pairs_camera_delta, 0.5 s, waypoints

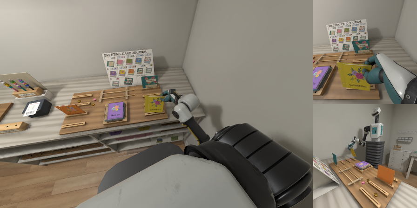R 30 -23 678, -68 37 63, 12 -80 59, 0, tips 19 56 117, 24 69 126, 6 68 126, -10 40 66, -22 39 59. Base. Head -25 55. Camera 733, 0 -57 -82

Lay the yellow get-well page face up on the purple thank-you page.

position x=+2 y=-15 z=+0 rotation rx=-32.3 ry=+1.0 rz=+8.9 thumb thumb_x=+1 thumb_y=+9 thumb_z=-6 index index_x=-1 index_y=-6 index_z=-1 middle middle_x=+0 middle_y=-4 middle_z=-1 ring ring_x=+0 ring_y=+0 ring_z=+0 little little_x=+0 little_y=+0 little_z=+0 | base forward=+0 left=+0 turn_left=+0.0
